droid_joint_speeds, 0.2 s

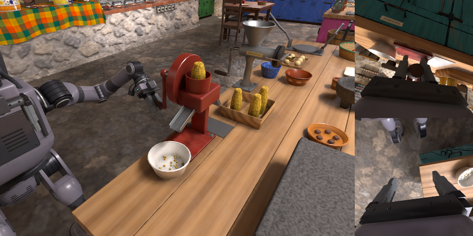R joints 143 1 -101 73 -37 98 -110, 340 24 1130, 0 0 -100, 0 100 0, 94. L joints 140 130 -104 118 90 -83 -5, 314 539 940, 73 -12 -68, 0 99 -17, 31. Torso joints 269. Camera 885 -44 1445, -51 65 -57, 79 61 -1

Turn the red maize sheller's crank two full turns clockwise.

[0.00, -0.01, 0.00, -0.01, 0.00, 0.00, 0.00, 0.00, 0.02, -0.13, 0.05, -0.48, 0.09, -0.06, -0.35, 1.00, 0.000]
